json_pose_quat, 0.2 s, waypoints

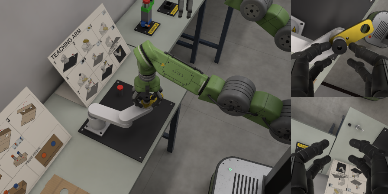R 588 -348 313, 0 1 -100, -25 97 1, 38, tips 18 -27 146, 18 27 147, -18 26 146, -18 -26 147. L 620 105 212, 0 0 -100, -95 -32 0, 32, tips 18 24 147, 18 -24 147, -18 -24 147, -18 24 147. Base. Camera 417 774 1155, 18 -58 -80, -95 -30 0
{"right": {"position": [0.588, -0.348, 0.313], "rotation": [0.003, -0.128, 0.992, 0.004], "gripper": 0.038, "thumb": [0.018, -0.027, 0.146], "index": [0.018, 0.027, 0.147], "middle": [-0.018, 0.026, 0.146], "ring": [-0.018, -0.026, 0.147]}, "left": {"position": [0.620, 0.105, 0.212], "rotation": [0.001, 0.814, -0.581, 0.000], "gripper": 0.032, "thumb": [0.018, 0.024, 0.147], "index": [0.018, -0.024, 0.147], "middle": [-0.018, -0.024, 0.147], "ring": [-0.018, 0.024, 0.147]}, "base": [0.000, 0.000, 0.000]}

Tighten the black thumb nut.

{"right": {"rotation": [0.003, -0.128, 0.992, 0.003], "middle": [-0.018, 0.025, 0.146], "ring": [-0.018, -0.026, 0.146]}, "left": {"position": [0.615, 0.104, 0.212], "rotation": [0.001, 0.895, -0.446, 0.000], "index": [0.018, -0.024, 0.146], "middle": [-0.018, -0.024, 0.146], "ring": [-0.018, 0.024, 0.146]}}
